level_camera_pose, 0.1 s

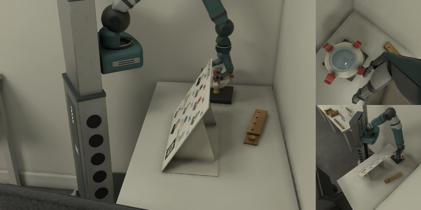R 233 759 1665, -57 80 20, 75 60 -27, 39, tips 15 -12 123, 21 44 119, 5 40 64. Base. Camera 887, -1 47 88, 100 2 0
R558690666443580520575560473039t500500500i500500500m500500500 B500500500

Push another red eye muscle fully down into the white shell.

R558691666443580520575560473043i500508504
